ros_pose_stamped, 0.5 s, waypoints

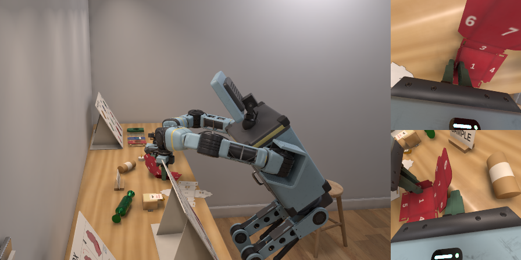R 636 -118 32, 41 68 -61, 86 -51 0, 0. L 570 -7 13, 0 -1 -100, -43 -90 1, 12. Base. Camera 774 1827 789, -18 -94 -28, -98 18 3
right_pose: {position: {x: 0.6359, y: -0.1179, z: 0.0321}, orientation: {x: -0.780, y: -0.444, z: -0.383, w: 0.218}}
right_gripper: {position: 0.0000}
left_pose: {position: {x: 0.5701, y: -0.0071, z: 0.0127}, orientation: {x: 0.975, y: -0.221, z: -0.001, w: 0.006}}
left_gripper: {position: 0.0119}
base: {forward: 0.0000, left: 0.0000, turn_left: 0.000}

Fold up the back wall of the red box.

right_pose: {position: {x: 0.6365, y: -0.1177, z: 0.0310}, orientation: {x: -0.781, y: -0.443, z: -0.383, w: 0.218}}
left_pose: {position: {x: 0.5701, y: -0.0071, z: 0.0059}, orientation: {x: 0.975, y: -0.221, z: -0.001, w: 0.003}}
left_gripper: {position: 0.0079}
base: {forward: 0.0000, left: 0.0001, turn_left: 0.000}
